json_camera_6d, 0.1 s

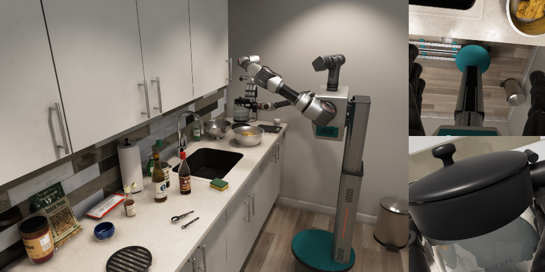R 347 -283 2663, -86 -13 49, 50 -11 86, 126, tips 0 -74 145, 23 64 147, 0 71 146, -23 80 143. L 334 -275 2022, 4 94 34, 44 -32 84, 126, tips 0 76 145, 23 -74 147, 0 -74 147, -23 -74 147. Base. Camera 1785, -4 -94 -34
{"right": {"position": [0.347, -0.283, 2.663], "rotation": [0.054, -0.985, -0.163, 0.501, -0.115, 0.858], "gripper": 0.126, "thumb": [0.000, -0.074, 0.145], "index": [0.023, 0.064, 0.147], "middle": [0.000, 0.071, 0.146], "ring": [-0.023, 0.080, 0.143]}, "left": {"position": [0.334, -0.275, 2.022], "rotation": [-0.897, -0.116, 0.428, 0.441, -0.319, 0.839], "gripper": 0.126, "thumb": [0.000, 0.076, 0.145], "index": [0.023, -0.074, 0.147], "middle": [0.000, -0.074, 0.147], "ring": [-0.023, -0.074, 0.147]}, "base": [0.000, 0.000, 0.000]}

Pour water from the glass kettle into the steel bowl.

{"right": {"position": [0.347, -0.304, 2.653], "rotation": [0.060, -0.984, -0.171, 0.500, -0.118, 0.858], "gripper": 0.113, "thumb": [0.000, -0.036, 0.152], "index": [0.023, 0.043, 0.149], "middle": [0.000, 0.050, 0.151], "ring": [-0.023, 0.061, 0.150]}, "left": {"position": [0.334, -0.292, 2.015], "rotation": [-0.896, -0.118, 0.427, 0.442, -0.320, 0.838], "gripper": 0.126, "thumb": [0.000, 0.076, 0.145], "index": [0.023, -0.074, 0.147], "middle": [0.000, -0.074, 0.147], "ring": [-0.023, -0.074, 0.147]}, "base": [0.000, 0.000, 0.000]}
